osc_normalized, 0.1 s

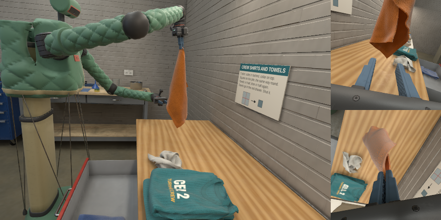R 839 -118 1474, 17 0 -99, 78 62 13, 3. L 790 107 1044, 28 -96 -1, -96 -28 -1, 38. Base. Camera 542 -1461 1387, 16 96 -24, 99 -14 7

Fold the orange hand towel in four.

[0.000, 0.000, 0.000, 0.000, 0.000, 0.000, 0.96, -0.001, -0.052, 0.012, -0.015, -0.006, 0.057, 0.30, 0.000, 0.000, 0.000]
